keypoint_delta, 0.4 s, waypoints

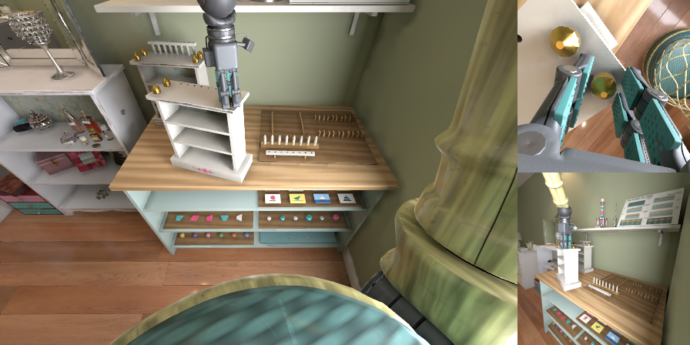R -85 286 563, 1 100 0, 30 -1 -95, 33. Base. Camera 614, 0 73 69, 100 0 0

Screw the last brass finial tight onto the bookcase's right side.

R500499500484501467518500534 B500500500
